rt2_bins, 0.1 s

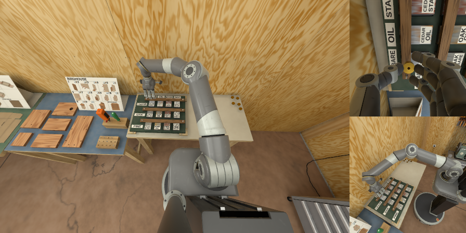R 663 359 114, -1 0 -100, -100 8 1, 21, tips 0 -21 175, 30 16 176, 0 24 178, -30 15 176. Base. Camera 7 157 879, 50 1 -87, 1 -100 0

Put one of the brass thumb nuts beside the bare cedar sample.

0 129 142 126 127 128 141 243 128 128 128 128 128 128 128 128 128 128 128 128 128 128 128
